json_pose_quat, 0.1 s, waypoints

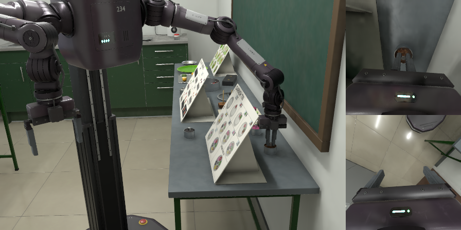R 358 -347 305, 2 -1 -100, 9 100 -1, 110. L 471 510 48, 0 -1 -100, 67 74 0, 12. Base. Camera 1191 -641 684, -71 61 -35, 66 75 -4
{"right": {"position": [0.358, -0.347, 0.305], "rotation": [0.008, 0.047, 0.999, -0.004], "gripper": 0.110}, "left": {"position": [0.471, 0.510, 0.048], "rotation": [0.003, 0.359, 0.933, -0.002], "gripper": 0.012}, "base": [0.000, 0.000, 0.000]}

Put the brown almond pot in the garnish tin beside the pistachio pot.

{"right": {"rotation": [0.008, 0.044, 0.999, -0.002]}, "left": {"position": [0.471, 0.511, 0.071], "rotation": [0.000, 0.359, 0.933, 0.000], "gripper": 0.007}}
